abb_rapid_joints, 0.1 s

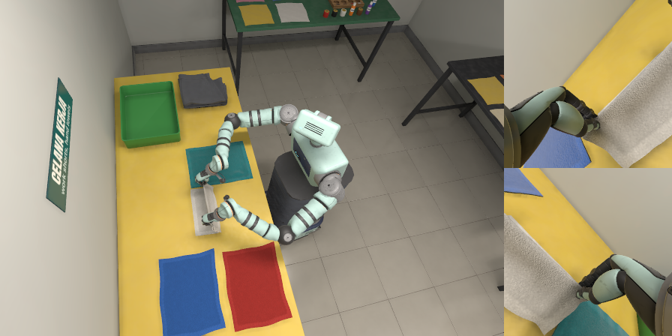R joints 82 40 -58 89 76 -105 105, 630 -99 108, 0 0 -100, 98 -18 0, 1, tips 13 29 105, 18 42 105, 4 44 106. L joints 73 36 -39 80 71 -93 63, 666 114 109, 0 0 -100, -98 18 0, 0, tips 14 -30 105, 18 -40 105, 4 -40 105. Torso joints 185. Base. Camera 776 601 1532, -26 -43 -87, -92 38 9
T_ROB_R: MoveAbsJ [81.7,40.2,-57.7,89.3,76.2,-104.7,104.6], vmax, fine, tool0;
T_ROB_R: g_MoveTo 0.8;
T_ROB_R: Set_thumb [12.6,29.3,105.3];
T_ROB_R: Set_index [17.9,41.9,105.4];
T_ROB_R: Set_middle [3.6,43.6,106.3];
T_ROB_L: MoveAbsJ [73.1,35.6,-39.3,80.1,70.6,-93.1,63.5], vmax, fine, tool0;
T_ROB_L: g_MoveTo 0.0;
T_ROB_L: Set_thumb [13.7,-30.1,104.6];
T_ROB_L: Set_index [18.1,-40.3,104.9];
T_ROB_L: Set_middle [3.8,-40.3,105.1];
Set_torso [184.6];
Set_base [0.0,0.0,0.0];

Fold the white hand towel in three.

T_ROB_R: MoveAbsJ [81.6,39.0,-57.5,85.6,74.3,-101.8,101.3], vmax, fine, tool0;
T_ROB_R: g_MoveTo 0.0;
T_ROB_R: Set_thumb [20.0,74.6,75.2];
T_ROB_R: Set_index [13.9,11.7,85.4];
T_ROB_R: Set_middle [4.6,26.4,95.1];
T_ROB_L: MoveAbsJ [74.1,33.8,-39.6,75.6,68.7,-90.3,60.8], vmax, fine, tool0;
T_ROB_L: Set_thumb [19.3,-72.2,76.8];
T_ROB_L: Set_index [13.2,-11.4,85.0];
T_ROB_L: Set_middle [4.4,-25.8,95.6];
Set_base [-0.1,0.1,0.0];
